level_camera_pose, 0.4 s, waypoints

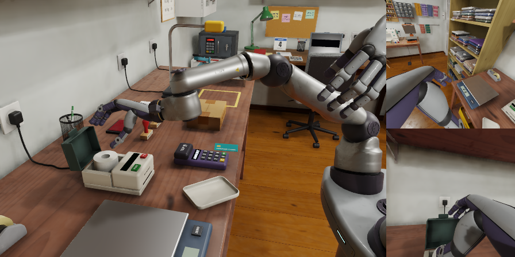R -250 383 787, -70 68 -23, -65 -47 59, 79, tips 16 3 137, 27 99 138, 6 99 138, -16 99 134. L 250 163 537, -52 80 30, 35 -11 93, 106, tips 17 12 136, 28 -115 137, 6 -116 138, -18 -116 134. Camera 543, 0 43 90, 100 -1 0
R438596447430568477435453559079t500500500i500500500m500500500r500500500 L563541384448580530535489593106t500500500i500500500m500500500r500500500

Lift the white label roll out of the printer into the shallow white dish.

R438605447442574465435484574079
